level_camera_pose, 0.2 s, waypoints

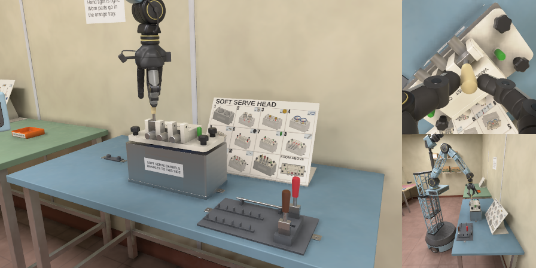R -166 176 1103, -3 100 6, -26 -6 96, 19, tips 0 -23 175, 30 97 176, 0 20 177, -30 106 171. Base. Camera 486, -1 26 96, 100 3 0
R459544526497600506474494596019t500500500i500500500m500500500r500500500 B500500500

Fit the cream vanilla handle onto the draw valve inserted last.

R459540526497600506473494596040t500488500i500516490m500512500r500512491 B500500499
